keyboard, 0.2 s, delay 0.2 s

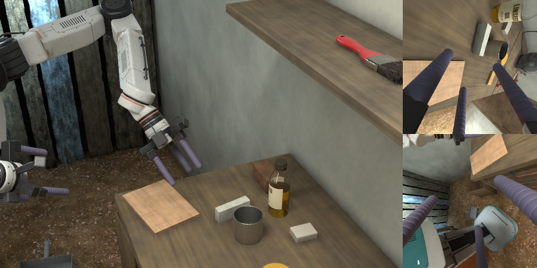R -389 729 1023, 37 60 71, 84 11 -54, 116. L -68 855 1226, 54 75 -39, 69 -66 -31, 85. Camera 964, -2 51 86, 100 3 0

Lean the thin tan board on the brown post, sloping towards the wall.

L> a7 f15 s5 i1
